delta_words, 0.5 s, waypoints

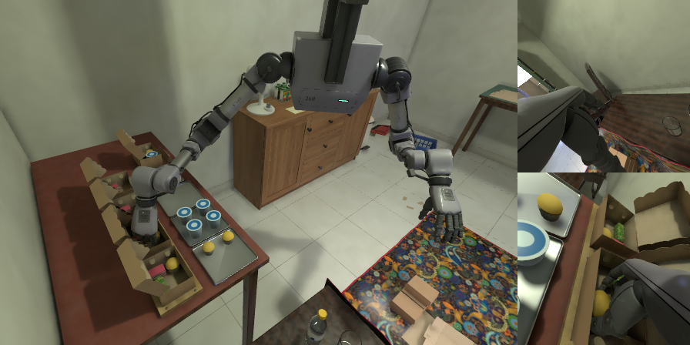R -343 744 618, -21 94 27, 17 30 -94, 28, tips 15 16 125, 23 76 126, 5 43 70, -11 40 63, -27 38 57. L 590 626 585, -1 98 -18, 6 18 98, 96, tips 15 12 123, 26 -105 124, 5 -106 125, -16 -106 122, -40 -102 103. Base. Camera 1583, 3 59 81, 100 -5 0

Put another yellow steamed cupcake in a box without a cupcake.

R right 1 up 5 near 1 tipaway 9 cw 1 open 1t500500500i500501500m500500504r500500503l500500503
